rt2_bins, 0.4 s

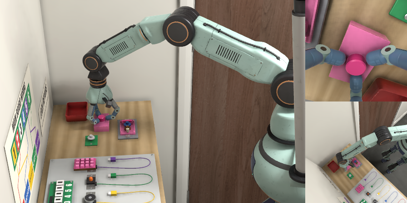R 626 -26 23, -1 -1 -100, 96 28 -1, 31, tips 0 -24 132, 20 12 132, -20 12 132. Base. Camera -68 1396 1050, 28 -81 -52, -95 -32 -1

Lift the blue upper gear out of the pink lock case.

0 115 128 149 128 128 128 197 128 128 128 129 129 128 128 128 129 128 128 128
